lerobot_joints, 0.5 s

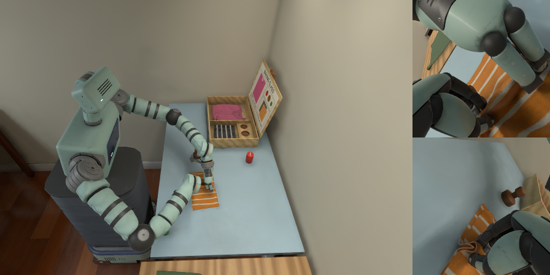R joints 60 51 -56 103 101 -65 -23, 487 -87 19, 14 0 -99, -3 100 0, 1, tips 13 35 102, 17 49 104, 3 49 105. L joints 76 21 -61 70 92 -62 -17, 565 -80 18, 17 1 -99, -7 100 0, 1, tips 14 -35 102, 18 -49 104, 3 -49 104. Torso joints 187. Base. Camera 512 -771 1042, 3 72 -70, 100 -2 2
{"right_j1.pos": 60.0, "right_j2.pos": 51.3, "right_j3.pos": -55.6, "right_j4.pos": 103.2, "right_j5.pos": 101.5, "right_j6.pos": -64.8, "right_j7.pos": -22.7, "right_grip.pos": 1, "right_thumb_x.pos": 12.6, "right_thumb_y.pos": 35.5, "right_thumb_z.pos": 102.5, "right_index_x.pos": 17.2, "right_index_y.pos": 48.8, "right_index_z.pos": 104.1, "right_middle_x.pos": 3.1, "right_middle_y.pos": 49.3, "right_middle_z.pos": 104.7, "left_j1.pos": 75.9, "left_j2.pos": 21.1, "left_j3.pos": -61.2, "left_j4.pos": 69.8, "left_j5.pos": 92.1, "left_j6.pos": -61.6, "left_j7.pos": -16.5, "left_grip.pos": 1, "left_thumb_x.pos": 14.1, "left_thumb_y.pos": -35.4, "left_thumb_z.pos": 102.1, "left_index_x.pos": 17.8, "left_index_y.pos": -48.7, "left_index_z.pos": 103.9, "left_middle_x.pos": 3.4, "left_middle_y.pos": -48.7, "left_middle_z.pos": 103.7, "t1.pos": 187.5, "forward.pos": 0.0, "left.pos": 0.0, "turn_left.pos": 0.0}

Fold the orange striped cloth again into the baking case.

{"right_j1.pos": 64.4, "right_j2.pos": 54.0, "right_j3.pos": -54.5, "right_j4.pos": 106.0, "right_j5.pos": 106.0, "right_j6.pos": -67.9, "right_j7.pos": -18.7, "right_grip.pos": 0, "right_thumb_x.pos": 13.9, "right_thumb_y.pos": 45.4, "right_thumb_z.pos": 98.5, "right_index_x.pos": 16.9, "right_index_y.pos": 40.8, "right_index_z.pos": 101.1, "right_middle_x.pos": 3.4, "right_middle_y.pos": 46.7, "right_middle_z.pos": 103.3, "left_j1.pos": 79.6, "left_j2.pos": 23.1, "left_j3.pos": -60.0, "left_j4.pos": 72.8, "left_j5.pos": 95.2, "left_j6.pos": -65.7, "left_j7.pos": -12.4, "left_grip.pos": 0, "left_thumb_x.pos": 14.4, "left_thumb_y.pos": -44.8, "left_thumb_z.pos": 98.3, "left_index_x.pos": 16.9, "left_index_y.pos": -40.6, "left_index_z.pos": 101.7, "left_middle_x.pos": 3.5, "left_middle_y.pos": -47.0, "left_middle_z.pos": 103.0, "t1.pos": 187.7, "forward.pos": 0.1, "left.pos": 0.0, "turn_left.pos": 0.0}
